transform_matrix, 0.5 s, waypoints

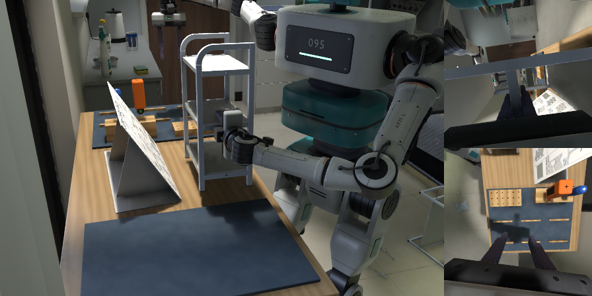R 59 -757 288, 0 0 -100, 79 -62 0, 58. L 268 -235 225, -47 -88 -5, 3 4 -100, 15. Base. Camera 1042 621 675, -61 -67 -43, -74 68 0
right matrix: 0.618 0.786 -0.001 0.059 0.786 -0.618 0.001 -0.757 0.000 -0.002 -1.000 0.288; gripper: 0.058
left matrix: -0.880 0.033 -0.474 0.268 0.475 0.042 -0.879 -0.235 -0.009 -0.999 -0.053 0.225; gripper: 0.015
base: 0.000 0.000 0.000

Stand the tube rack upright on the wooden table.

right matrix: 0.618 0.786 0.000 0.059 0.786 -0.618 0.001 -0.756 0.001 -0.001 -1.000 0.289
left matrix: -0.880 0.009 -0.475 0.265 0.475 0.007 -0.880 -0.235 -0.004 -1.000 -0.011 0.230; gripper: 0.000
